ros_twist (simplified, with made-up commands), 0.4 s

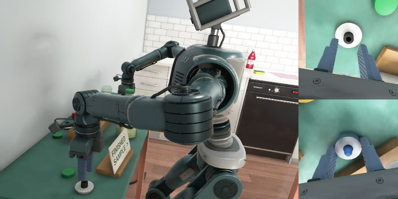R 397 -325 20, 0 0 -100, -27 -96 0, 40. L 355 368 58, 0 0 -100, -1 -100 0, 34. Base. Camera 145 936 485, 9 -95 -31, -98 -13 11

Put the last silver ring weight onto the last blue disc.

right_twist: {linear: {x: -0.001, y: 0.000, z: -0.002}, angular: {x: 0.00, y: 0.00, z: 0.00}}
right_gripper: {position: 0.055}
left_twist: {linear: {x: 0.000, y: 0.000, z: 0.000}, angular: {x: 0.00, y: 0.00, z: 0.00}}
left_gripper: {position: 0.034}
cmd_vel: {linear: {x: 0.000, y: 0.000}, angular: {z: 0.000}}
